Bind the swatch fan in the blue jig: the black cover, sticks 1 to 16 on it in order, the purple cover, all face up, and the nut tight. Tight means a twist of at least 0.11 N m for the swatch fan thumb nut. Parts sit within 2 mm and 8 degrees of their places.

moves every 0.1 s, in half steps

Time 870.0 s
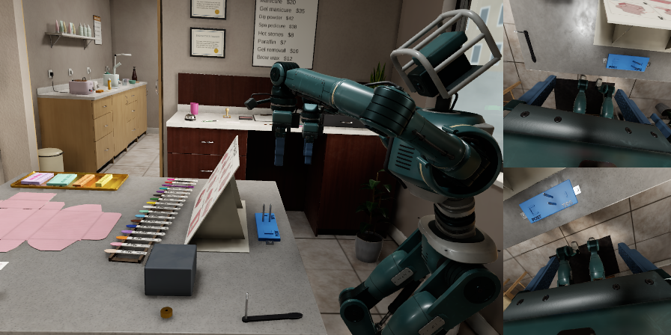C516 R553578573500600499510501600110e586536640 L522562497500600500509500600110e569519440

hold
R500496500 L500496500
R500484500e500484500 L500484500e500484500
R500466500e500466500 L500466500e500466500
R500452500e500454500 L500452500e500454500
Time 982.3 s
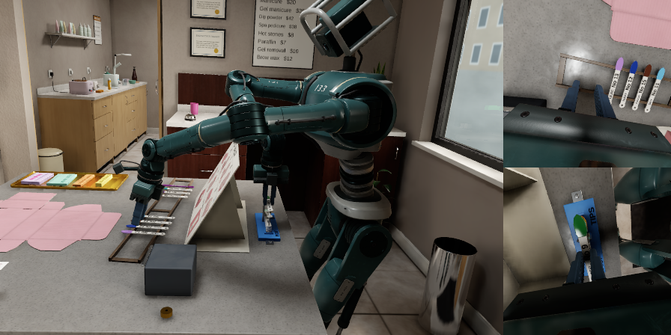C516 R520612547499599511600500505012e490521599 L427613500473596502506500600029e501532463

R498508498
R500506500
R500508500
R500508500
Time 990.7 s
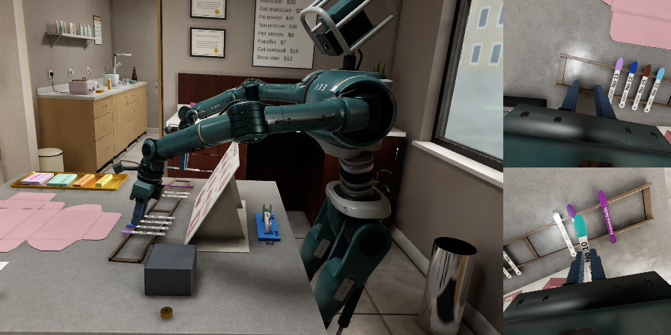C516 R439603614491600502521500598012e505528653 L427613500473596502506500600029e501532463

R561396450500526496500
R559396448500526496500
R559396448500526496500
R561398448500526496500
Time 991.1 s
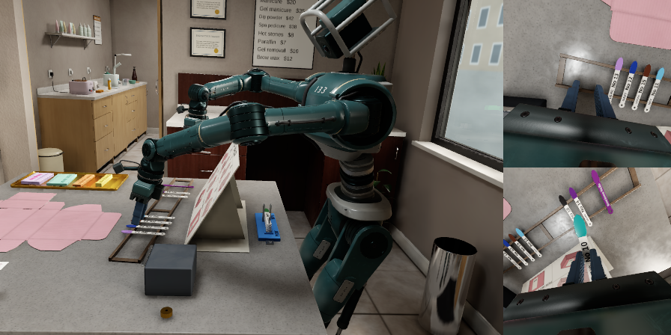C516 R452581603493600503538500592012e507518656 L427613500473596502506500600029e501533462

R565400446498526498500
R573408446498528498500
R585422447500532498500
R597438446500536498500e505452490
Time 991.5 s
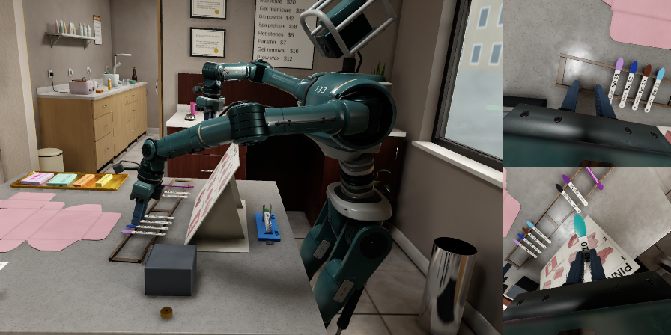C516 R465564593494600503554501584012e509509655 L427613500473596502506500600029e501533462

R607456447502538500500
R615474451502538502500
R619494455502540502500
R621510455502540500500
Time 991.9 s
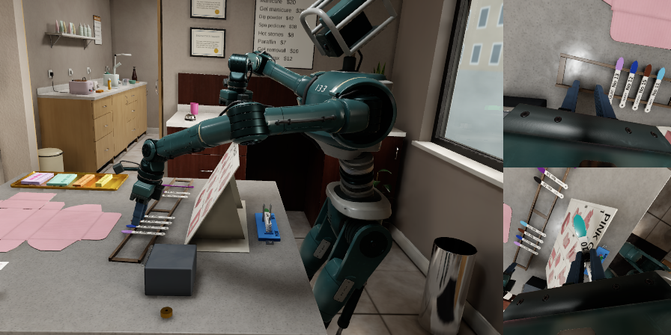C516 R491556582494600507577501564012e509501651 L427613500473596502506500600029e501532463

R615528453502540500500e481470451
R609546447502542500500e472470432
R593566442502540500500e461484410 L500500500
R572584440500538500500e454504395
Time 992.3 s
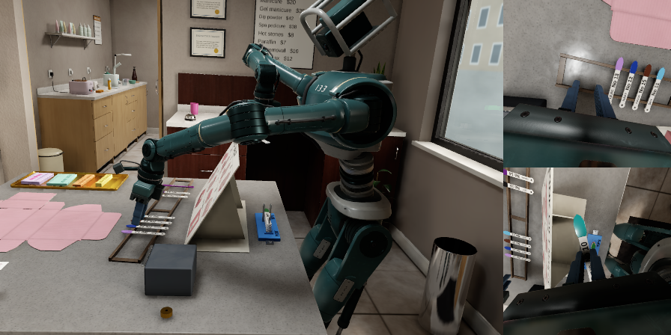C516 R513565571495599510592500539012e503496638 L427613500473596502506500600029e501532463

R550602439500534498500e451526391
R532610440498530498500
R520614441498528500500
R512612441498526500500
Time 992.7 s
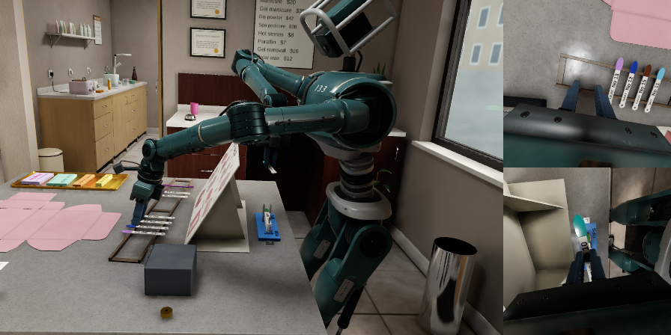C516 R520587558498599512598500517012e494504615 L427613500473596502506500600029e501532462

R509606449498522500500
R508596461498516500500
R505572478498510500500
R501544490
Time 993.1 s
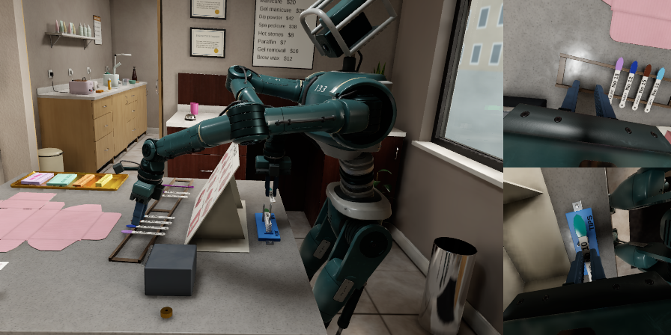C516 R522607550500599511600500505012e490518602 L427613500473596502506500600029e501532462

R498520498
hold
hold
hold
R495504490
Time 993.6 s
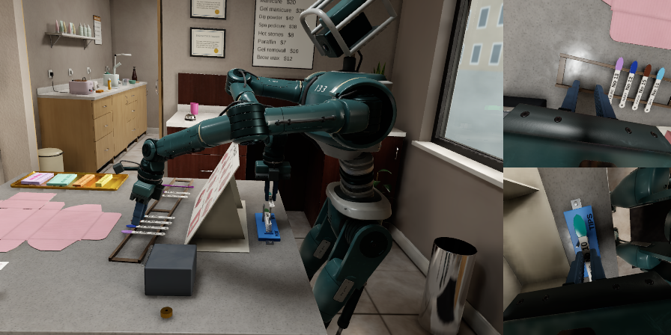C516 R522610550500599511600500505012e490519602 L427613500473596502506500600029e501532462

R493510482498502500500
R493514482
R493514488
R496512494e501500488
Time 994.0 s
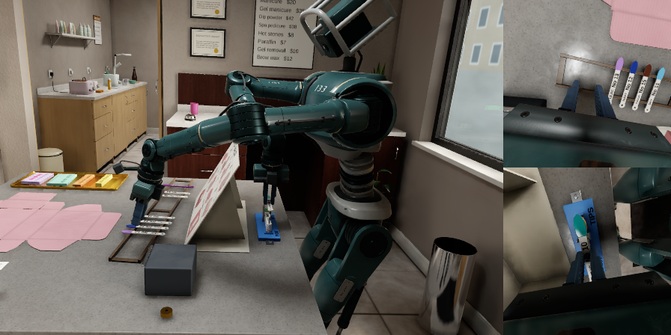C516 R520612547500599510600500504012e490522600 L427613500473596502506500600029e501532462

R500510498e501498490
R500508500e500504498
R500508500
R500506500
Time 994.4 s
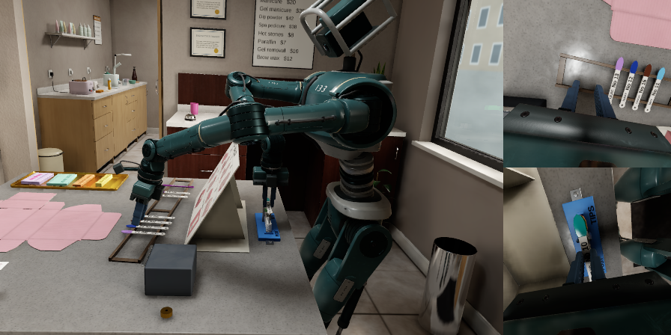C516 R520614546500599510600500504012e490522599 L427613500473596502506500600029e501532463

R500508500
R500510500
R500510500
hold
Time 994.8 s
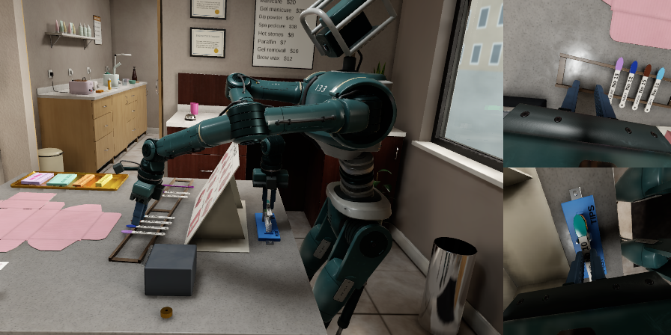C516 R520616546500599510600500504012e490523598 L427613500473596502506500600029e501532462

hold
hold
R500506500
R498512500
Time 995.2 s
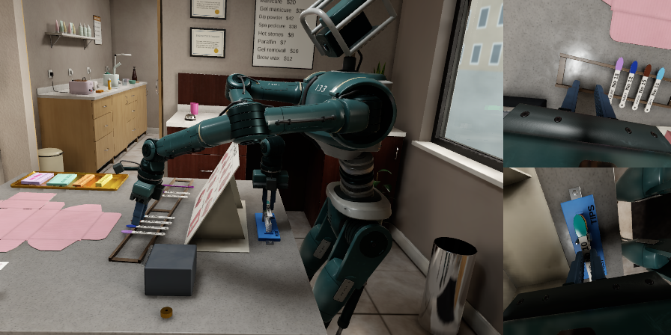C516 R520616546500599510600500504012e490524598 L427613500473596502506500600029e501532462

R500522500
R500526500
R500526502
R500522502
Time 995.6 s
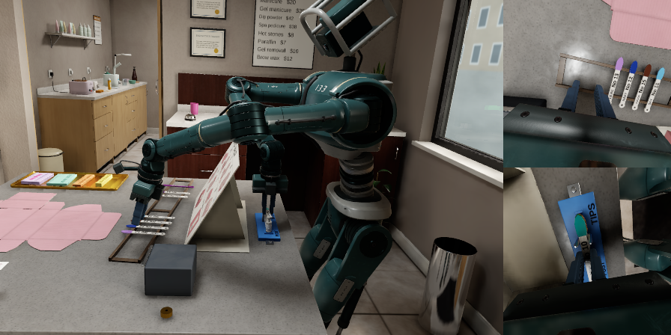C516 R520620546500600509600500504013e490527598 L427613500473596502506500600029e501532463

hold
R500508500498500500515
hold
hold
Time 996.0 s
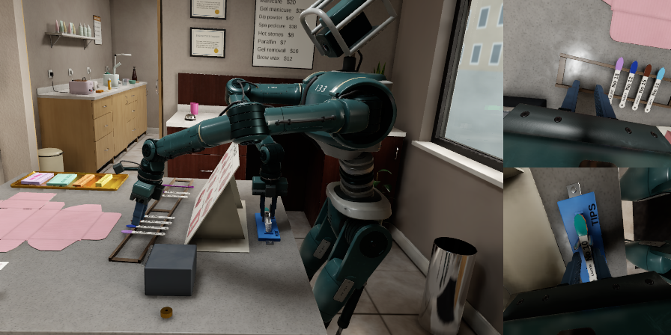C516 R520622547499599510600500503027e490528597 L427613500473596502506500600029e501532462

R502500498
R502496498
R500486500
R500470500
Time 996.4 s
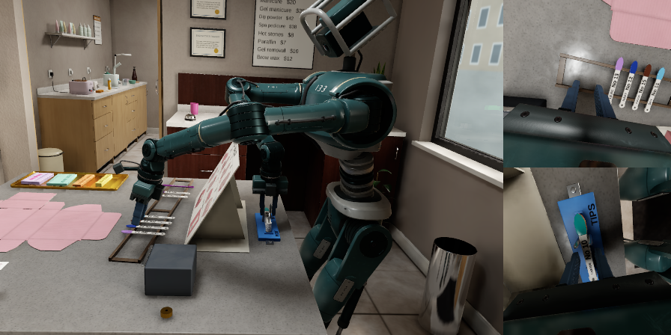C516 R520621547500599510600500503028e490527597 L427613500473596502506500600029e501532462

R500442500502496500500
R500416502502492500500
R502392508506480502500
R507380514508468502500
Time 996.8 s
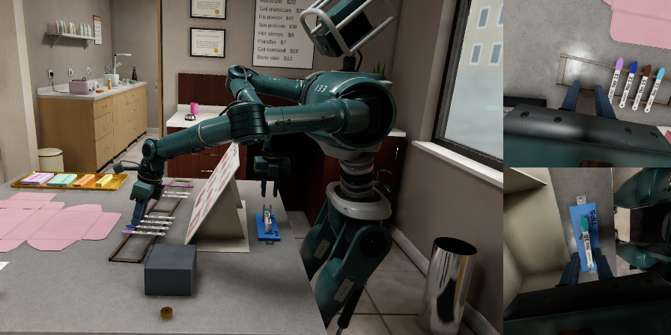C516 R520602547498599512599500514028e491516600 L427613500473596502506500600029e501532462

R509372513510458501500e519412513
R505372514512454503500
R491374511510452503500
R470380504508454504500
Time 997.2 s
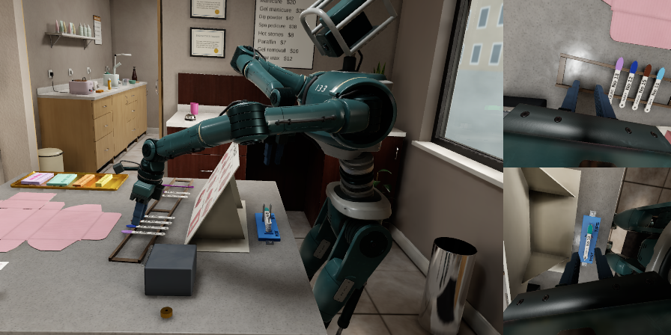C516 R520575550491598517589501545028e495499604 L427613500473596502506500600029e501532463

R440396496504456502500
R411414485502460500500
R389442479498466496500
R378468475496472496500
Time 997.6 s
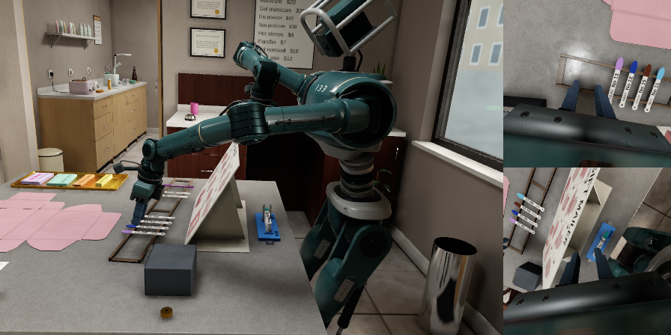C516 R505560548487598515576500565028e497495612 L427613500473596502506500600029e501532463

R372492478496474496500
R373510482498472498500e488530499
R377534489500470500500e486538495
R381554495500468502500e486542493
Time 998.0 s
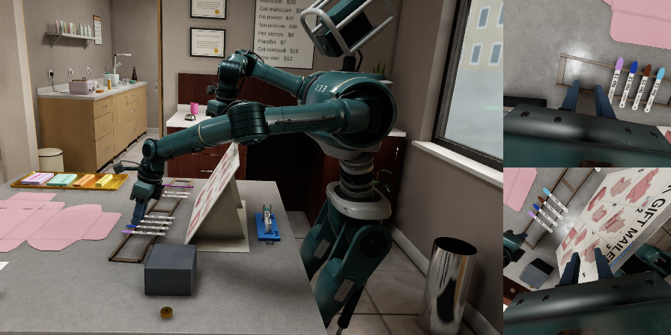C516 R476562544487599510559499581028e494502613 L427613500473596502506500600029e501532462

R392574503500468504500
R398586510502470506500
R407594512502470506500
R409596512502468508500
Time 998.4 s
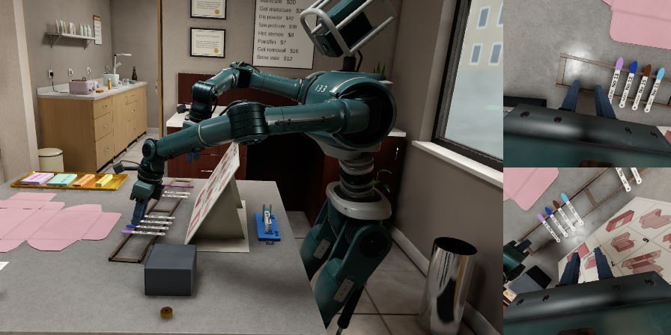C516 R455579547483598508540500592028e491513612 L427613500473596502506500600029e501532462

R409598514502468508500
R411598513500468508500
R411598511500468508500
R413596511500470508500
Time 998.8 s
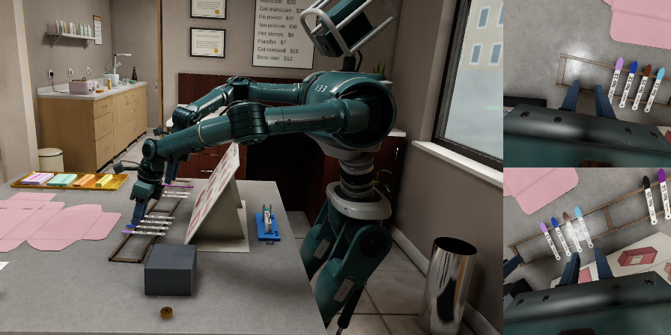C516 R436599550477597505518500598028e490526609 L427613500473596502506500600029e501532462

R422592509500474508500
R438584508500478508500
R464564502
R486544499500494502500
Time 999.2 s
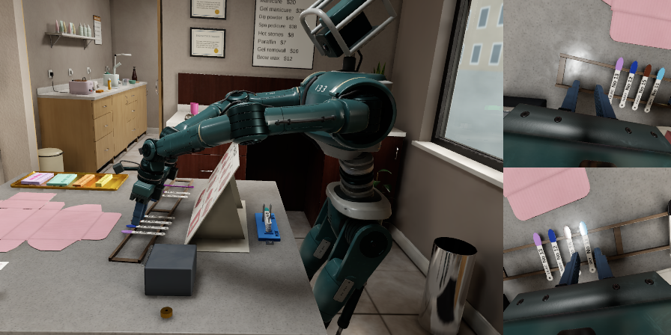C516 R425614552473596502506500600028e490538602 L427613500473596502506500600029e501532462

R498522498
hold
hold
hold
hold
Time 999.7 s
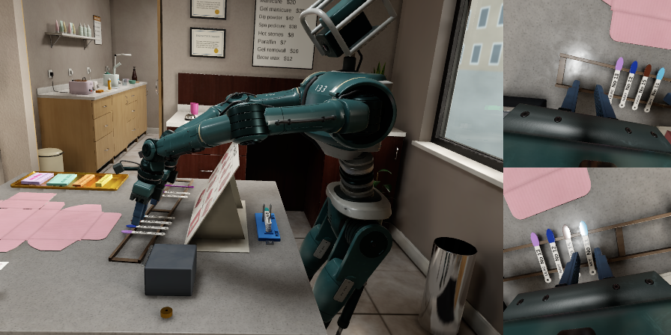C516 R425616552473596502506500600028e491540601 L427613500473596502506500600029e501532462

Re500484496
R500502500e497476488
Re497474484
Re499474486
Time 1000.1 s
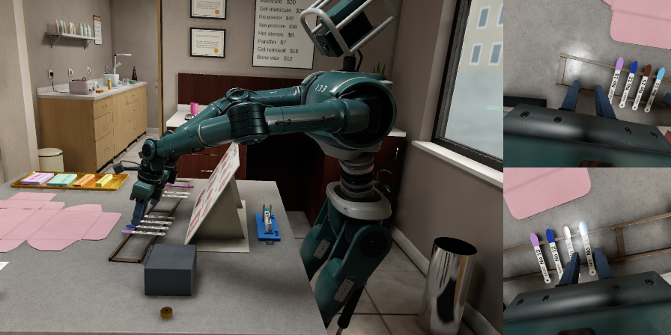C516 R425616551473596502505500600028e490536599 L427613500473596502506500600029e501532463

Re499474484
R500500502
hold
hold
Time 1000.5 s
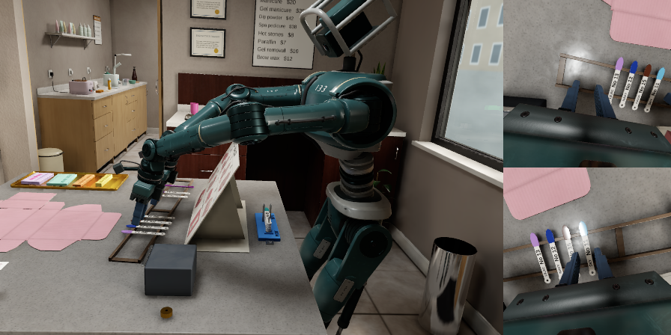C516 R425616551472596502505500600028e490533597 L427613500473596502506500600029e501532463

hold
R500508500
R500516498
R500532498
R500544498
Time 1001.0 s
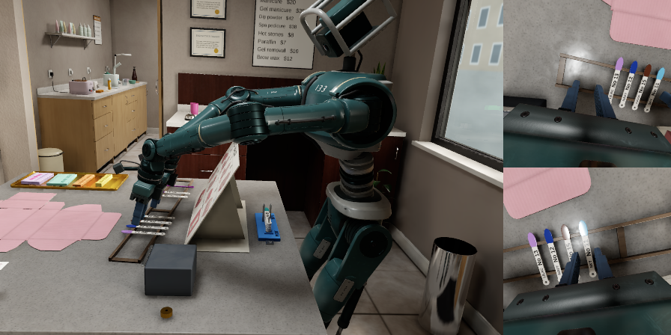C516 R425620551472596502505500600028e491536596 L427613500473596502506500600029e501532462

R502550498
R500544498
R500532498498500500500
R500522498
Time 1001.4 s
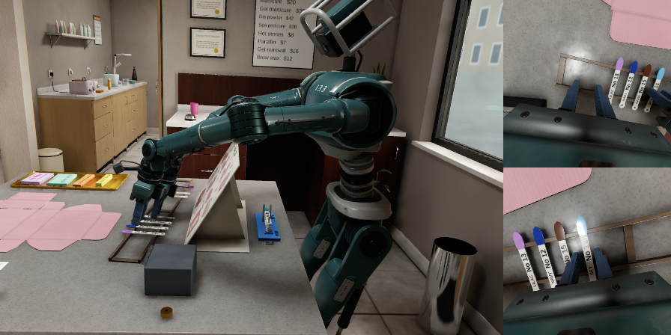C516 R425629551473596501505500600028e492543593 L427613500473596502506500600029e501532462

hold
R500504500500500500472
R500500500
hold
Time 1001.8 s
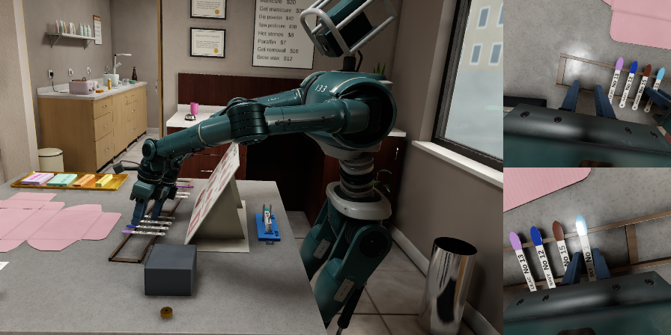C516 R425630551473596501506500600023e493544593 L427613500473596502506500600029e501532462

hold
hold
hold
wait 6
R500498500
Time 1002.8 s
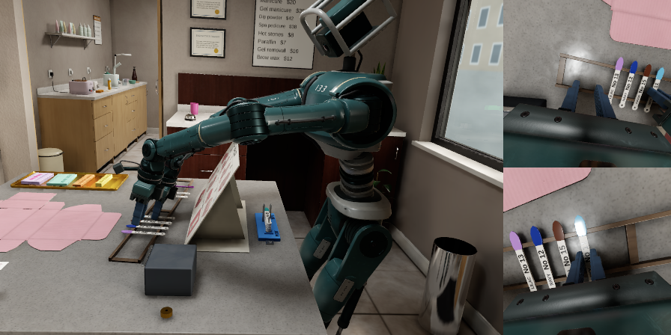C516 R425630551473596501506500600012e493544593 L427613500473596502506500600029e501532462

R500486500
R502468502500502500500
R510440501500506500500
R520416501500512500500
